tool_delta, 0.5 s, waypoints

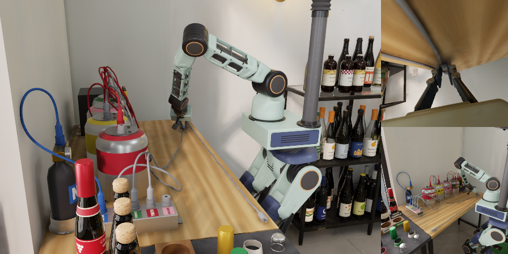R -31 528 1757, 7 64 77, -100 0 9, 16. Base. Camera 551, 0 29 96, 100 0 0

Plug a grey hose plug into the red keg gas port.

R483502430500509507484 B500500500
